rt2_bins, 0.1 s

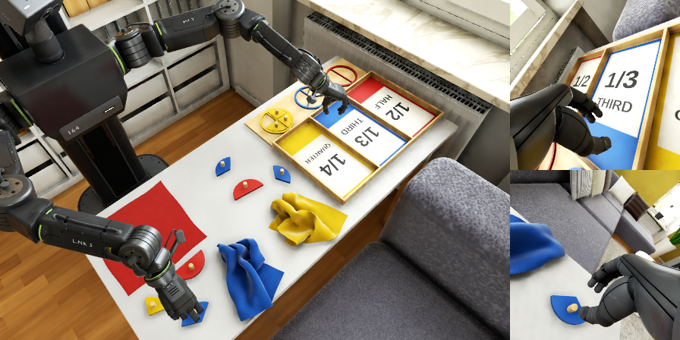R 726 -111 78, 0 0 -100, 100 -5 0, 29, tips 13 19 105, 20 60 105, 5 60 105, -8 34 56, -18 33 50. L 557 595 70, -1 5 -100, -62 -78 -3, 29, tips 12 -19 105, 20 -59 105, 5 -60 105, -8 -34 55, -18 -33 50. Base. Camera 1024 -132 926, -45 37 -81, 68 73 -5

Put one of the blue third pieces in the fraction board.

0 128 128 125 128 128 128 165 128 128 128 128 128 128 128 128 128 128 128 128 128 128 128 128 128 128 128 128 128 166 128 128 128 128 128 128 128 128 128 128 128 128 128 128 128 128 128 128
